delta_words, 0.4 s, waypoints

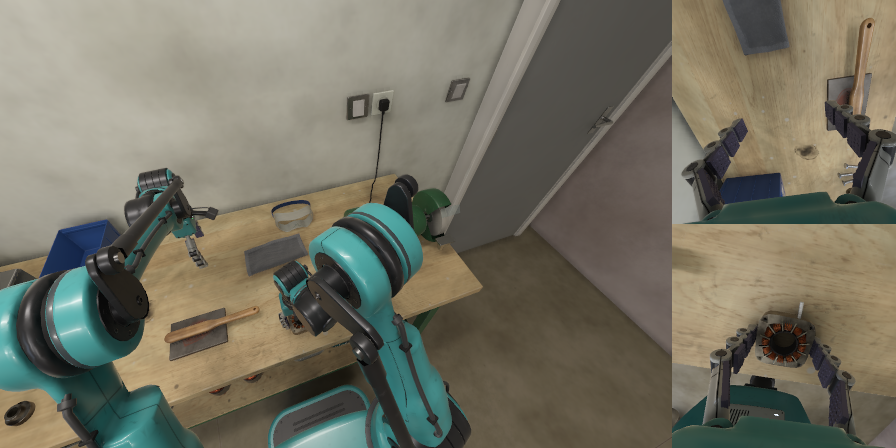R -106 816 314, -1 100 0, 95 0 32, 75. L -402 662 466, 0 100 0, 40 -1 -92, 110. Camera 837, 0 76 65, 100 0 0

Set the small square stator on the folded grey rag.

R up 43 tipaway 0 close 10 L right 0
